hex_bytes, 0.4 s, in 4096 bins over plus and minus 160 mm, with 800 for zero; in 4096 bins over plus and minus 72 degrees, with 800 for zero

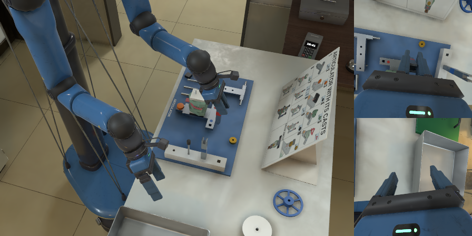R -79 995 530, 42 82 -39, -3 -42 -91, 86. L 143 1018 844, 42 90 -13, -30 0 -95, 20. Base. Camera 1157, -2 78 62, 100 2 0

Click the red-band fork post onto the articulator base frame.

8008008008008008001526DD3FE7DD8028017F3EBC800800800
